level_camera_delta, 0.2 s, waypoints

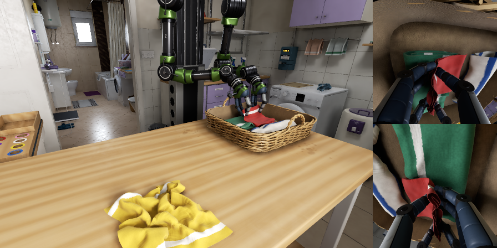R 316 317 983, 27 95 -17, -50 29 82, 0, tips 0 -7 147, 12 6 148, -12 6 147. L 408 316 1038, 3 95 -32, 50 -29 -82, 0, tips 0 8 147, 12 -6 148, -12 -7 148. Base. Camera 1263, 0 36 93, 100 0 0

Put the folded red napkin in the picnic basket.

R497508505501500500501t500519490i500484492m500486493 L498507505t500481490i500515493m500514493 B500500500
